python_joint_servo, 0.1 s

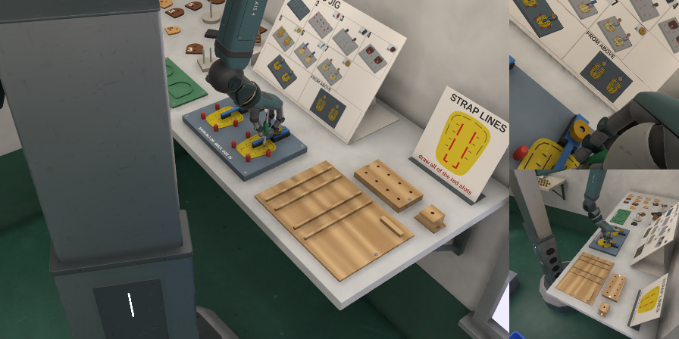R joints 69 81 116 -54 0, 209 -354 893, 0 0 -100, 35 -94 0, 2, tips 15 38 124, 24 52 125, 6 57 125. Torso joints 954. Base. Camera -922 -91 1823, 72 -15 -67, -19 -98 2
arm.servo_j([1.212, 1.420, 2.026, -0.949, 0.002])
arm.gripper.move(0.002)
arm.move_thumb(0.015, 0.038, 0.124)
arm.move_index(0.024, 0.052, 0.125)
arm.move_middle(0.006, 0.057, 0.125)
torso.move(0.954)
base.move(0.000, 0.000, 0.000)

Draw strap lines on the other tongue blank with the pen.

arm.servo_j([1.211, 1.415, 2.003, -0.922, 0.003])
arm.gripper.move(0.000)
arm.move_thumb(0.014, 0.045, 0.122)
arm.move_index(0.023, 0.051, 0.125)
arm.move_middle(0.006, 0.050, 0.122)
